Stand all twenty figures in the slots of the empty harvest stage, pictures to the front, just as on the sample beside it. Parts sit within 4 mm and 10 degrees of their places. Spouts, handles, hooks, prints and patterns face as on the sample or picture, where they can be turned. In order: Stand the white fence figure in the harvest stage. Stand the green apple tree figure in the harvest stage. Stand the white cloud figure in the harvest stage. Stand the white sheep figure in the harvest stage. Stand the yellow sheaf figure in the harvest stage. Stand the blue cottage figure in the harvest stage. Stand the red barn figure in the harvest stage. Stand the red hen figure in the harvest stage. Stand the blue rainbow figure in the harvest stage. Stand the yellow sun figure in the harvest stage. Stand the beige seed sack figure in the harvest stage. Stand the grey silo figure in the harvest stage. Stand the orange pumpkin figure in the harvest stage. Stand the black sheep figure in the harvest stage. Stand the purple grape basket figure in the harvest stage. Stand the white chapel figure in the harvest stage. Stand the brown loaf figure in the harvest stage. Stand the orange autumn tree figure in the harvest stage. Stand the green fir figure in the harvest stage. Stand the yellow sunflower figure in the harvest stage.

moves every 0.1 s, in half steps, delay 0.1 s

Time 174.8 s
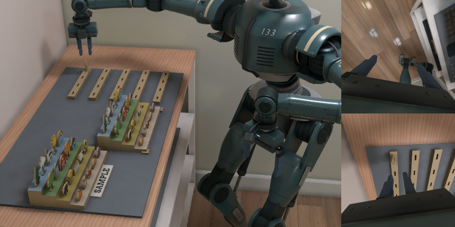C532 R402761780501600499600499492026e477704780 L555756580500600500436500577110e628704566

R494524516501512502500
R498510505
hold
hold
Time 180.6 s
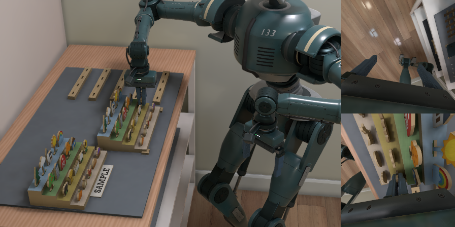C532 R463773700500600500401500516007e472709774 L555756580500600500436500577110e628704566

hold
hold
R500488500
R500468500
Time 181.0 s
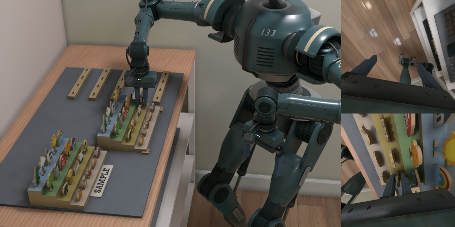C532 R463772700500600500401500516016e472709774 L555756580500600500436500577110e628704566

R499438503
R498410505
R494396525500500500540
R487396553500500500540
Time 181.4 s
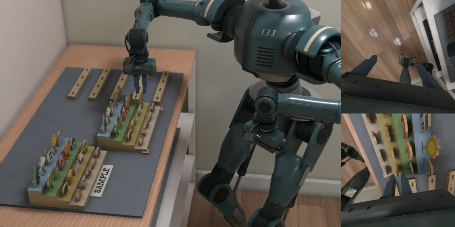C532 R462755702500600500401500516016e474705776 L555756580500600500436500577110e628704566

R481418582500500500540
R478452599499500498540
R480480589502500499540
R486494560502500499535
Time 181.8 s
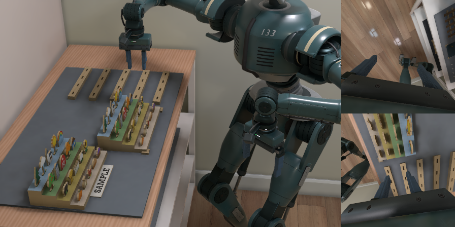C532 R458743720500600500401500516051e486697789 L555756580500600500436500577110e628704566

R492498530
hold
R499500503
hold
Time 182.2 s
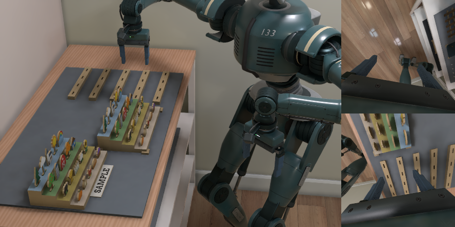C532 R457743724500600500401500516077e489696791 L555756580500600500436500577110e628704566

hold
hold
hold
hold
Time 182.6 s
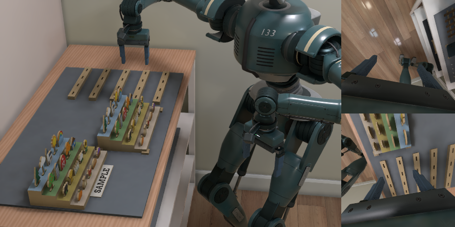C532 R457743724500600500401500516077e489696791 L555756580500600500436500577110e628704566

hold
hold
hold
hold
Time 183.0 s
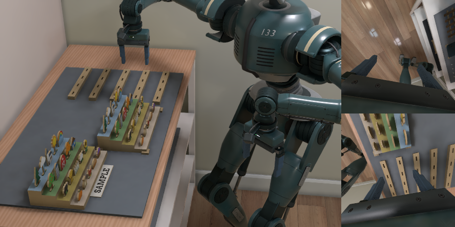C532 R457743724500600500401500516077e489696791 L555756580500600500436500577110e628704566

done
